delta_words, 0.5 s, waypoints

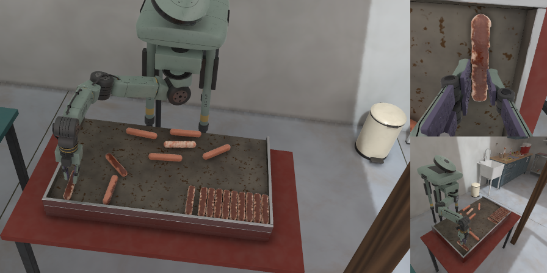R -393 1222 1062, -7 100 0, -100 -7 3, 21. Base. Camera 1284, 6 68 73, 100 -9 0

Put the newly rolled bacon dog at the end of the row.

R left 5 up 6 away 2 tipright 4 open 22 B500500500
